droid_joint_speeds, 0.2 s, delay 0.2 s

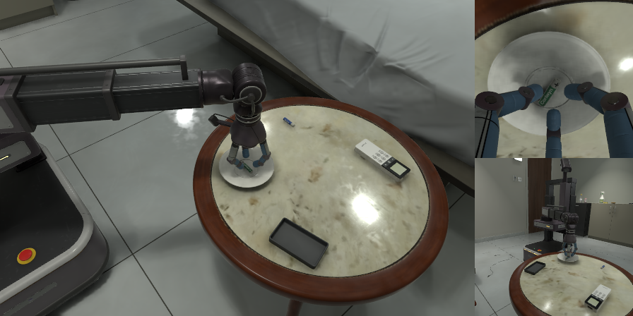R joints -57 152 152 0 -89 -32, 461 627 454, 1 2 -100, 2 100 2, 30, tips 0 -23 146, 20 11 146, -20 11 146. Torso joints 220. Camera 901 212 1151, -50 43 -75, 65 76 1

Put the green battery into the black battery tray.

[0.00, 0.000, 0.000, 0.00, 0.00, 0.00, 0.79, 0.000, 0.000, 0.000, 0.000, 0.000, 0.000, 0.000, 0.000, 0.000, -0.011]
